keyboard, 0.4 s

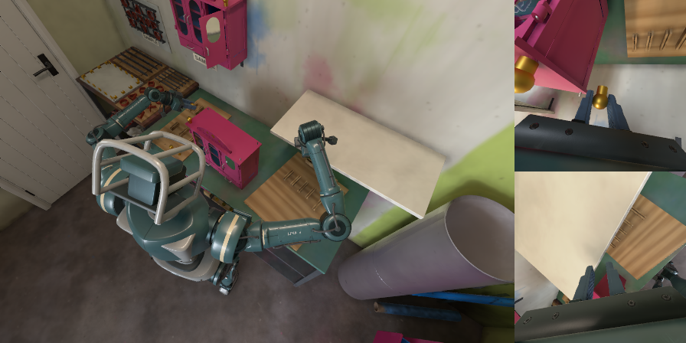R 217 768 572, 15 91 39, 12 37 -92, 22. L -310 915 939, 72 62 33, -45 5 89, 25. Base. Camera 1234, 3 86 51, 100 -3 0

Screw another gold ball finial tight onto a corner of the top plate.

L> d66 r35 s6 i1 e5 j2 x3
